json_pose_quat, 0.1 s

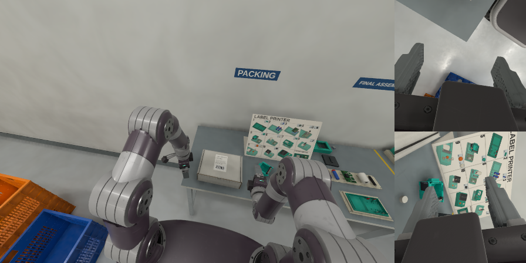R 442 -204 191, 94 -4 -34, 34 -1 94, 66. L 419 159 167, 5 -2 -100, -94 -34 -4, 94. Base. Camera 22 15 861, 69 13 -71, 19 -98 0
{"right": {"position": [0.442, -0.204, 0.191], "rotation": [0.416, 0.589, 0.569, 0.396], "gripper": 0.066}, "left": {"position": [0.419, 0.159, 0.167], "rotation": [0.008, -0.819, 0.574, -0.026], "gripper": 0.094}, "base": [0.000, 0.000, 0.000]}

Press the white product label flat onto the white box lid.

{"right": {"position": [0.442, -0.203, 0.191], "rotation": [0.416, 0.589, 0.569, 0.395]}, "left": {"position": [0.404, 0.192, 0.170], "rotation": [0.000, -0.843, 0.538, -0.008]}}
